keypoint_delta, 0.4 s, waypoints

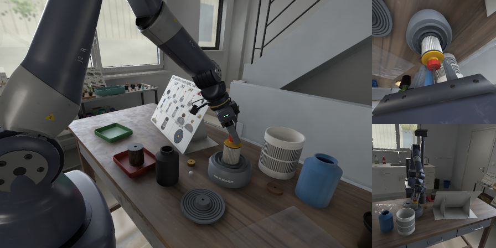R 168 281 550, 47 88 0, -3 1 100, 44. Base. Camera 438, 1 40 92, 100 -3 0

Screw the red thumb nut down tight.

R504499484512501536475500529 B500500500
